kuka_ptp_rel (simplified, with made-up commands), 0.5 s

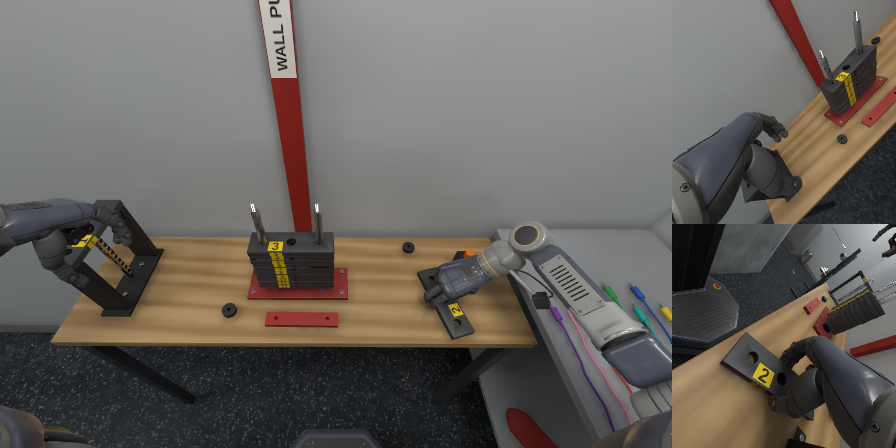R joints 65 54 -84 72 94 -83 -105, 445 -265 776, 14 7 -99, -26 97 3, 49, tips 15 15 124, 24 79 126, 6 79 126, -10 40 64, -21 40 57. L joints 101 84 -66 116 96 -77 0, 371 365 1052, 0 -1 -100, -96 26 0, 64, tips 15 -7 124, 24 -86 125, 6 -86 125, -10 -41 66, -22 -39 60. Torso joints 556. Base. Head 0 48. Camera 111 1 1416, 67 0 -74, 0 -100 0

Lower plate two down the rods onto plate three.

R: PTP_REL {A1 1.81, A2 2.51, A3 0.61, A4 6.85, A5 1.37, A6 -0.04, A7 7.31}
R: GRIP(34.1)
R: SET_thumb({thumb_x 0.0, thumb_y 4.6, thumb_z -2.7})
R: SET_index({index_x -0.2, index_y -5.5, index_z -1.7})
R: SET_middle({middle_x -0.4, middle_y -4.4, middle_z -1.8})
R: SET_ring({ring_x 0.1, ring_y 0.0, ring_z -4.5})
R: SET_little({little_x 0.3, little_y 0.8, little_z -3.7})
L: PTP_REL {A1 0.40, A2 -0.21, A3 0.04, A4 0.18, A5 0.07, A6 -0.02, A7 -0.26}
L: GRIP(63.3)
